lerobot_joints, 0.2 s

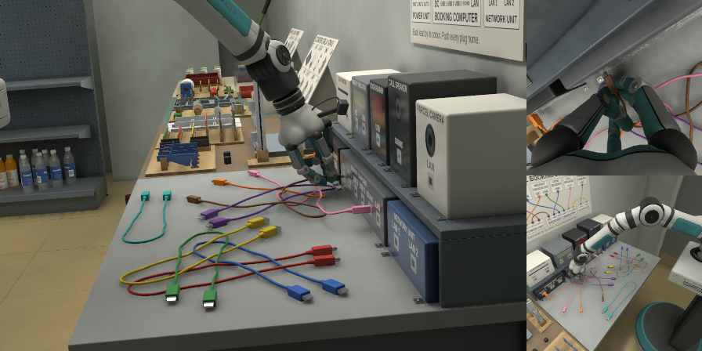R joints -34 64 68 -24 29 -131, 712 380 43, 41 3 -91, -91 -6 -41, 26, tips 0 28 100, 14 -3 149, 10 14 147, -10 14 147, -13 -3 148. Torso joints 710. Base. Camera 522 -1011 379, 4 97 -23, 100 -6 -7
{"j1.pos": -33.9, "j2.pos": 64.2, "j3.pos": 67.9, "j4.pos": -24.3, "j5.pos": 28.7, "j6.pos": -130.7, "grip.pos": 17, "thumb_x.pos": 0.0, "thumb_y.pos": 28.4, "thumb_z.pos": 99.6, "index_x.pos": 13.6, "index_y.pos": -3.0, "index_z.pos": 148.8, "middle_x.pos": 10.5, "middle_y.pos": 14.4, "middle_z.pos": 147.1, "ring_x.pos": -10.3, "ring_y.pos": 14.0, "ring_z.pos": 147.3, "little_x.pos": -12.7, "little_y.pos": -3.2, "little_z.pos": 148.0, "t1.pos": 710.2, "forward.pos": 0.0, "left.pos": 0.0, "turn_left.pos": 0.0}

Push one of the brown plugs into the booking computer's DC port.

{"j1.pos": -33.9, "j2.pos": 64.2, "j3.pos": 67.8, "j4.pos": -24.5, "j5.pos": 28.6, "j6.pos": -130.6, "grip.pos": 13, "thumb_x.pos": 0.0, "thumb_y.pos": 28.3, "thumb_z.pos": 99.6, "index_x.pos": 10.6, "index_y.pos": -10.0, "index_z.pos": 147.9, "middle_x.pos": 9.2, "middle_y.pos": 12.8, "middle_z.pos": 146.8, "ring_x.pos": -6.3, "ring_y.pos": 9.0, "ring_z.pos": 146.3, "little_x.pos": -5.7, "little_y.pos": -1.2, "little_z.pos": 144.0, "t1.pos": 710.2, "forward.pos": 0.0, "left.pos": 0.0, "turn_left.pos": 0.0}
